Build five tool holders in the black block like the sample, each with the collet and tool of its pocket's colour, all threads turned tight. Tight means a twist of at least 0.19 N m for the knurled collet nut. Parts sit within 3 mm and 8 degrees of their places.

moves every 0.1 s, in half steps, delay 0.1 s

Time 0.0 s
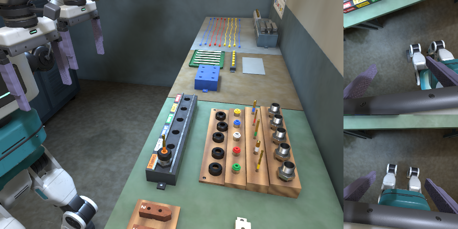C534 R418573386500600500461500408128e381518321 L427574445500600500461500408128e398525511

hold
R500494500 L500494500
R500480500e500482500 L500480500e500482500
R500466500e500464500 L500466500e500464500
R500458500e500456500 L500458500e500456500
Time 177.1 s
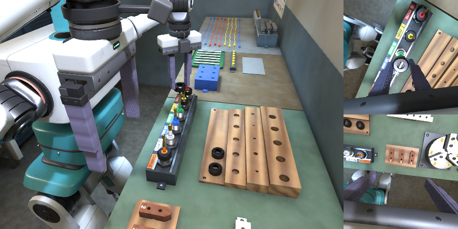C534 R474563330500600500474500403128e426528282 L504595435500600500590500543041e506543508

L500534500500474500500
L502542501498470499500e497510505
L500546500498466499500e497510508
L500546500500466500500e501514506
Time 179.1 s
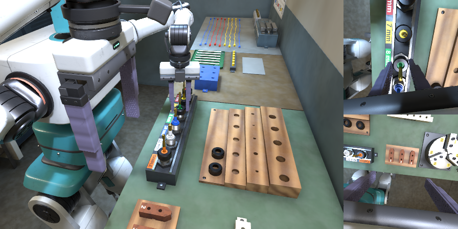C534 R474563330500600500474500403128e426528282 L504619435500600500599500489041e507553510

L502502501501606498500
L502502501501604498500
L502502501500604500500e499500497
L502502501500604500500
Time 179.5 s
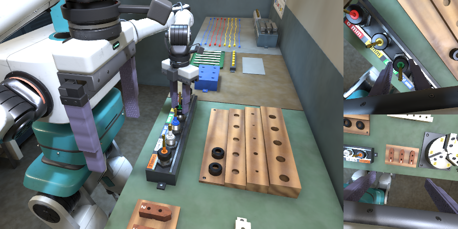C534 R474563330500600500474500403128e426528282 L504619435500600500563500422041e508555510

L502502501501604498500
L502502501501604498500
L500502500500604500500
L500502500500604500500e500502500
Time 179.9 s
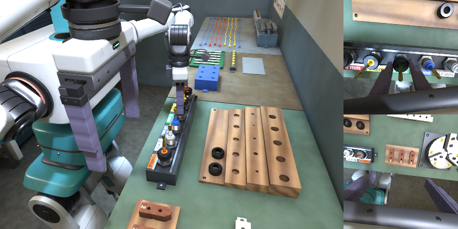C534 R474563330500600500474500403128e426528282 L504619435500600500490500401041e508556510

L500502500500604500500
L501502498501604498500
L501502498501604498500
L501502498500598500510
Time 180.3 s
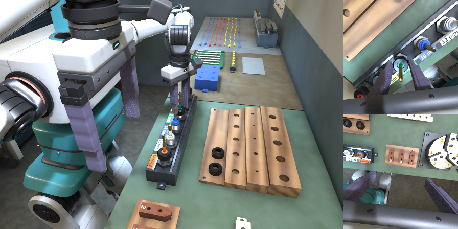C534 R474563330500600500474500403128e426528282 L504619435500600500423500436041e508557510

L500502500500560500508
L500502500500522500500
hold
hold
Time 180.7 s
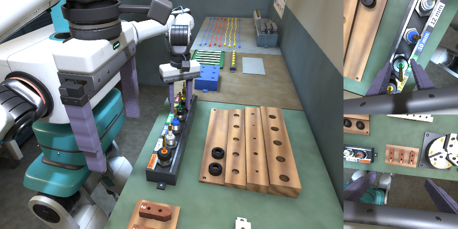C534 R474563330500600500474500403128e426528282 L504619435500600500405500469049e508558510

hold
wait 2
L501500498500454500500e499488502
L500500500500406500500
L500500500500390500500
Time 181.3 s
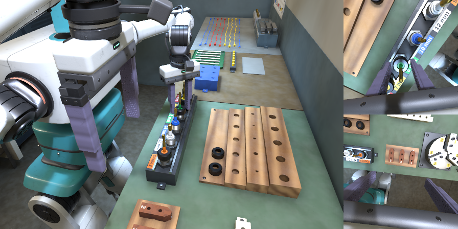C534 R474563330500600500474500403128e426528282 L504619435500600500415500448049e508557510

L500500500500390500500
L500500500500390500500
L500500500500390500500e499490502
L500500500500390500500
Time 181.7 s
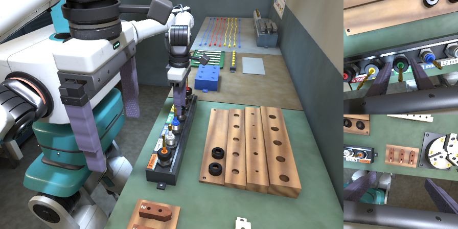C534 R474563330500600500474500403128e426528282 L504620435500600500481500402049e508557510

L500500500500388500500
L500502500500388500500
L500500500500390500500e498488503
L500500500498390499500
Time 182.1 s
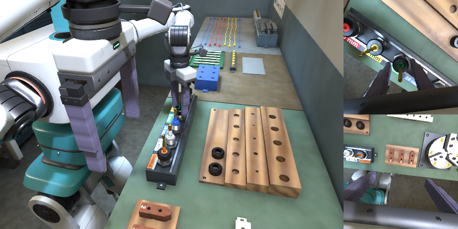C534 R474563330500600500474500403128e426528282 L504620435500600500560500420049e508555510

L500500500498390499500
L500500500499390502500
L500500500499388502500e498492499
L500500500500388500500
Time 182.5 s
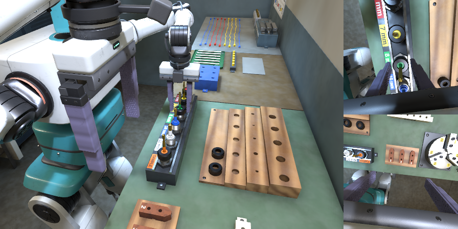C534 R474563330500600500474500403128e426528282 L504620435500600500600500490049e508554510

L500500500500390500500
L500500500500390500500e498490499
L500500500500390500500
L500500500500390500500
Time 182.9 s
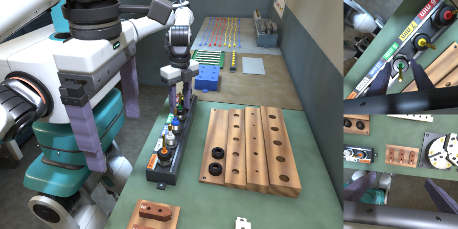C534 R474563330500600500474500403128e426528282 L504620435500600500574500567049e507552510

L500500500500390500500
L500500500500388500500e497488501
L500500500500388500500
L500500500500390500500
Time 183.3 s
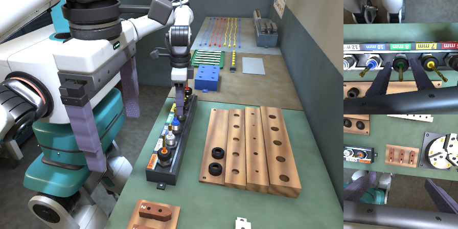C534 R474563330500600500474500403128e426528282 L504620435500600500489500599049e507550510

L500502500500390500500
L500502500500390500500
L500500500500396500483e498488499
L500500500500434500500
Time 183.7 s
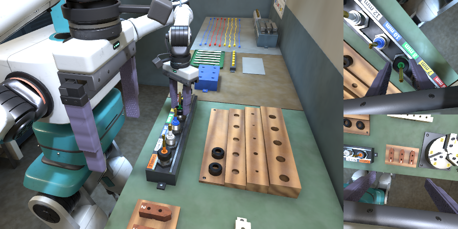C534 R474563330500600500474500403128e426528282 L504620435500600500427500568049e507549510

L500500500500474500500
hold
L500500500500498500500
hold
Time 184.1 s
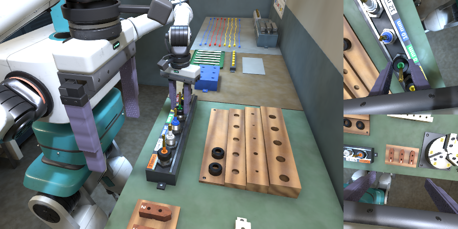C534 R474563330500600500474500403128e426528282 L504620435500600500414500551041e506548510

hold
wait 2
L500500500500546500500
L500500500500594500500
L500500500500610500500
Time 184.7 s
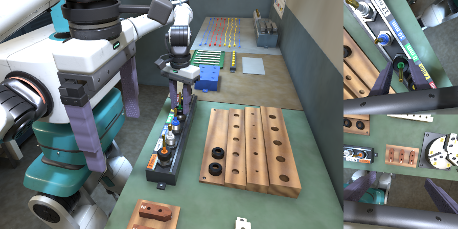C534 R474563330500600500474500403128e426528282 L504620435500600500428500569041e506548510

L500500500501610498500e501504498
L500500500501612498500
L500500500500612500500
L500500500500612500500e501506498
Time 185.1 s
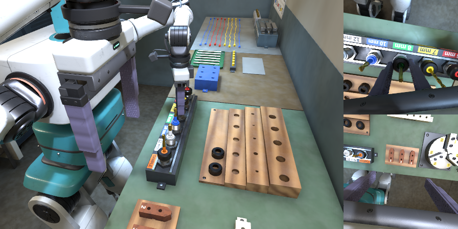C534 R474563330500600500474500403128e426528282 L504620435500600500503500600041e507550510

L500500500500610500500
L500500500500610500500
L500500500500612500500e501504498
L500500500501612498500
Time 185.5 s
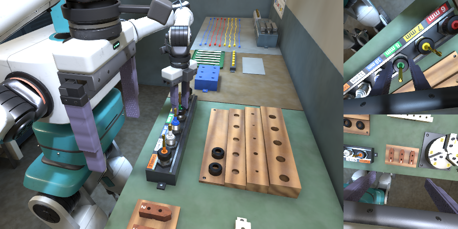C534 R474563330500600500474500403128e426528282 L504620435500600500576500565041e507552510

L500500500501612498500
L502500501501612498500
L502500501500610500500e500504500
L502500501500610500500
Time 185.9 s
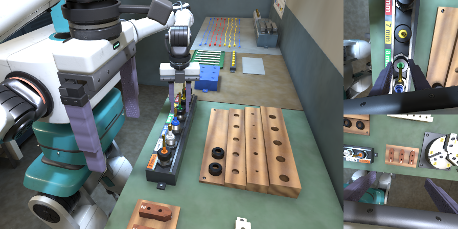C534 R474563330500600500474500403128e426528282 L504620435500600500599500487041e507554510

L502500501501612498500
L502500501501612498500
L502500501501612498500e501502503
L502500501500612500500
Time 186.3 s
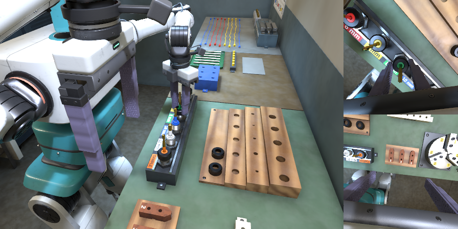C534 R474563330500600500474500403128e426528282 L504620435500600500557500418041e508555510

L502500501500610500500
L500500500500610500500
L500500500501612498500e502502501
L500500500500612500500
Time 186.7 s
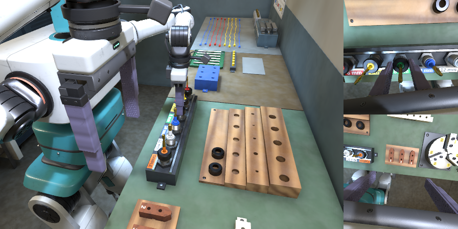C534 R474563330500600500474500403128e426528282 L504620435500600500467500406041e508557510

L502500501500612500500
L500500500500612500500e500502500
L501500498500604500510
L501500498500564500509
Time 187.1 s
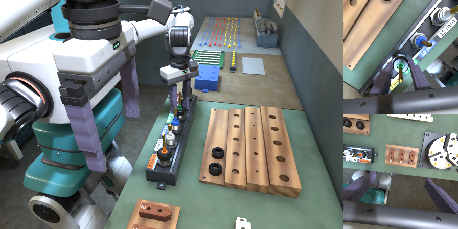C534 R474563330500600500474500403128e426528282 L504620435500600500413500451041e508557510

hold
L500500500500504500500
hold
hold
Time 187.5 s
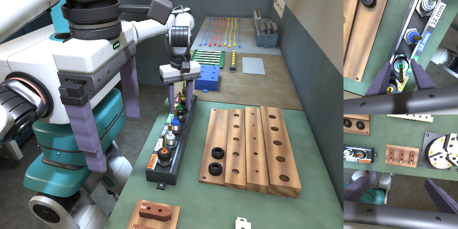C534 R474563330500600500474500403128e426528282 L504620435500600500405500469050e508558510

L500500500500452500500
L500500500500406500500
L500500500500390500500e499494502
L500500500500390500500
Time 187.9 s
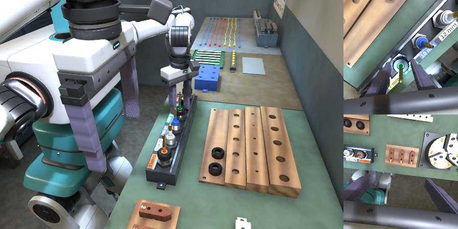C534 R474563330500600500474500403128e426528282 L504620435500600500428500431050e508558510

L500500500500390500500
L500500500498390499500e496490502
L500500500498390499500
L500500500500390500500
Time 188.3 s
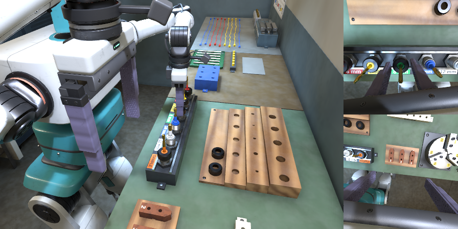C534 R474564330500600500474500403128e426528282 L504620435500600500502500400050e508556510

L500500500500388500500
L500500500500388500500e499488502
L500500500499390502500
L500500500499390502500
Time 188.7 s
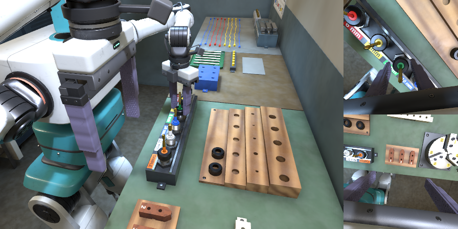C534 R474563330500600500474500403128e426528282 L504620435500600500582500442050e508554510

L500500500500390500500
L500500500500390500500e498490499
L500500500500390500500
L500500500500388500500
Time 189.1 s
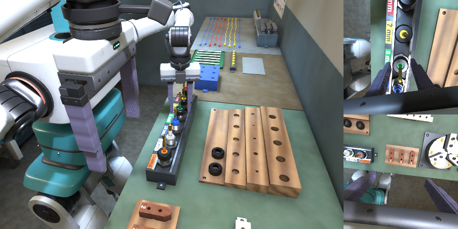C534 R474563330500600500474500403128e426528282 L504620435500600500599500511050e507553510

L500500500500388500500
L500500500500390500500e498490499
L500500500500390500500
L500500500500390500500
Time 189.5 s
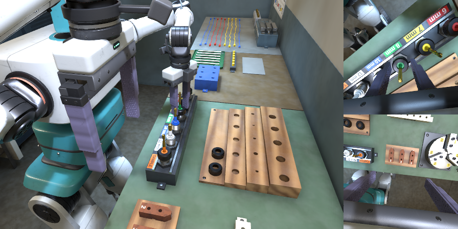C534 R474563330500600500474500403128e426528282 L504620435500600500558500581050e507552510

L500500500500390500500
L500500500501390498500e499486497
L500500500501390498500
L500500500500388500500
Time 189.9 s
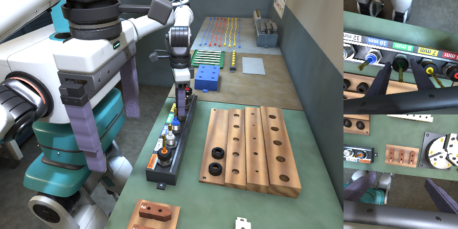C534 R474563330500600500474500403128e426528282 L504620435500600500480500598050e507550510

L500500500500388500500
L500500500500396500483
L500500500500434500500e497488501
L500500500500474500500
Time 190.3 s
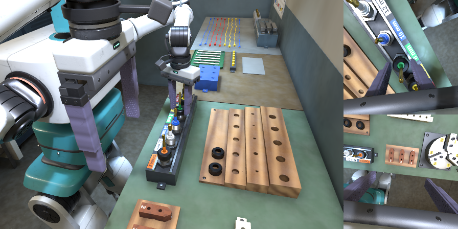C534 R474563330500600500474500403128e426528282 L504620435500600500417500556050e507549510

L500500500500494500500
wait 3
L500500500500500500490
hold
hold
L500500500500546500500
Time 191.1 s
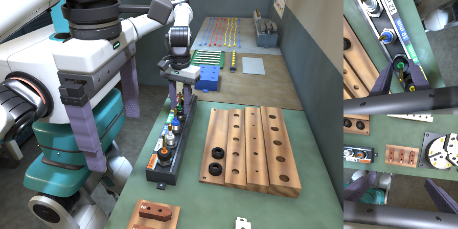C534 R474563330500600500474500403128e426528282 L504620435500600500414500551040e506548510

L500500500500594500500
L500500500500610500500
L500500500500610500500
L500500500500612500500e500504500
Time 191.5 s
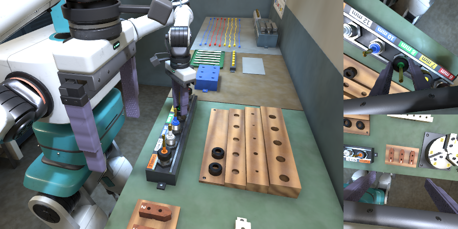C534 R474563330500600500474500403128e426528282 L504620435500600500472500596040e507550510

L500500500500612500500
L500500500500612500500
L500500500500610500500
L500500500500610500500e501504498
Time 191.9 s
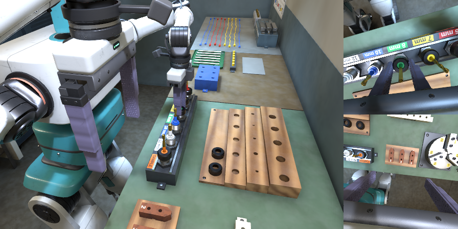C534 R474563330500600500474500403128e426528282 L504620435500600500544500590040e507551510

L499500502500612500500
L499500502500612500500
L499500502501612498500
L502500501501612498500e501502498
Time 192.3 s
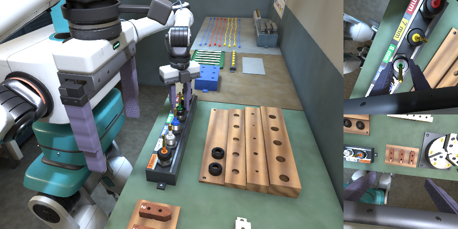C534 R474563330500600500474500403128e426528282 L504620435500600500596500528040e507553510

L502500501502610501500
L502500501500610500500
L502500501501612498500
L502500501501612498500e502502497
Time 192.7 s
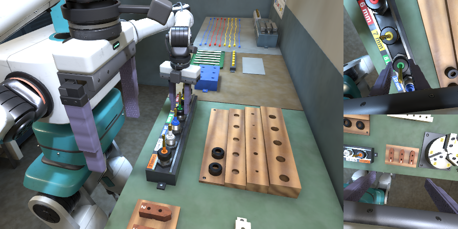C534 R474563330500600500474500403128e426528282 L504620435500600499585500448040e507555510

L502500501501612498500
L502500501501610498500
L503500499500610500500e501502498
L501500498500612500500
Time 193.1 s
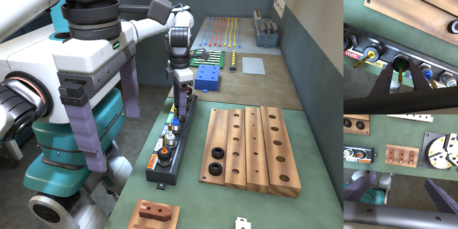C534 R474563330500600500474500403128e426528282 L504620435500600500519500402040e508556510

L501500498499612497500
L501500498498612499500
L501500498500612500500e501504498
L501500498500610500500
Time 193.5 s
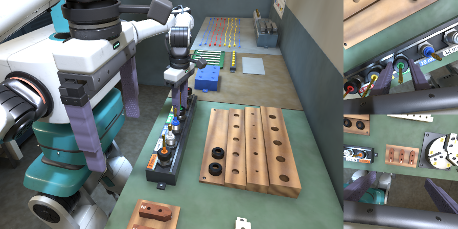C534 R474563330500600500474500403128e426528282 L504620435500600500440500420040e508557510

L501500498500604500510
L501500498498566499500
hold
hold
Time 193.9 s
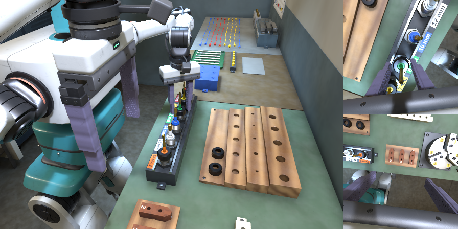C534 R474563330500600500474500403128e426528282 L504620435500600500405500469050e508559510

L499500502
hold
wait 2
L500500500500456500500e499490497
L500500500500412500500
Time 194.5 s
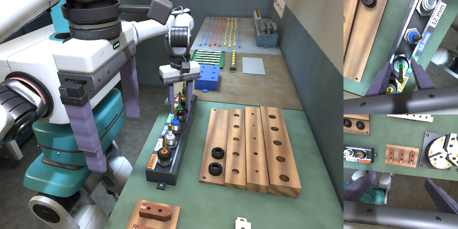C534 R474563330500600500474500403128e426528282 L504620435500600500410500457050e508558510

L500500500500394500500
L500500500500392500500
L500500500499392502500e498492499
L500500500499394502500
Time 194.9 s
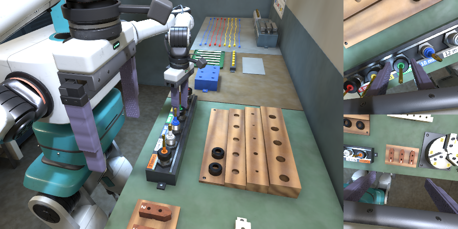C534 R474563330500600500474500403128e426528282 L504620435501600500459500409050e508557510

L500500500500394500500
L500500500500392500500
L500500500500392500500e499490497
L500500500500394500500
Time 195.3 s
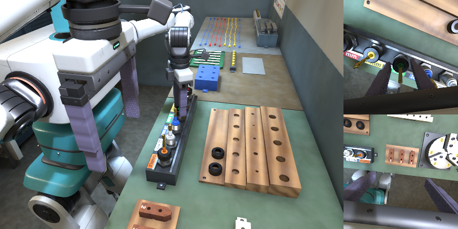C534 R474563330500600500474500403128e426528282 L504620435500600500538500407050e508556510

L500500500500394500500
L500500500498392499500
L500500500498392499500e496488502
L500500500500394500500
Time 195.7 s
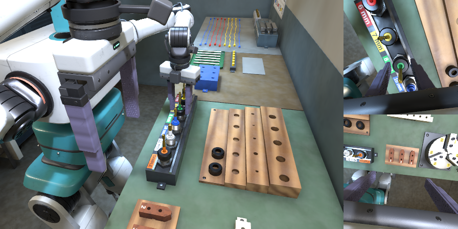C534 R474563330500600500474500403128e426528282 L504621435501600500593500463050e508555510

L500500500499394502500
L500500500499392502500
L500500500500392500500
L500500500500392500500e499488494
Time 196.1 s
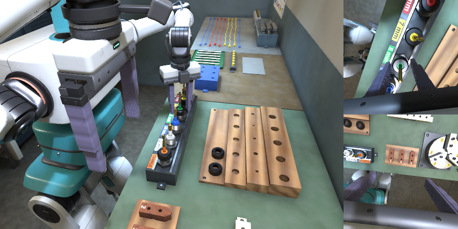C534 R474563330500600500474500403128e426528282 L504621435500600500591500541050e507553510

L500500500500394500500
L500500500500394500500
L500500500500392500500
L500500500500392500500e498490499
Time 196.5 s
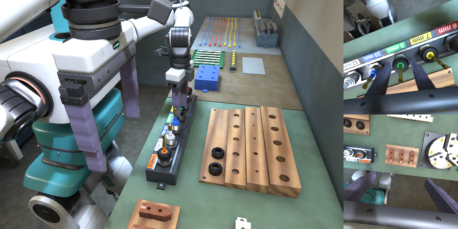C534 R474563330500600500474500403128e426528282 L504621435500600500533500594050e507552510

L500500500500394500500
L500500500500394500500
L500500500500392500500
L500500500500400500483e498486496
